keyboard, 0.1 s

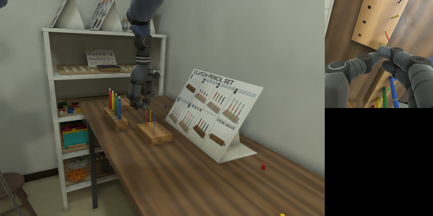R -71 287 873, 1 100 0, -66 1 -75, 0, tips 0 -10 176, 15 6 175, -15 16 178. Base. Camera 412, 2 32 95, 100 -5 0

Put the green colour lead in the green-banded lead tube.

> a1 r3
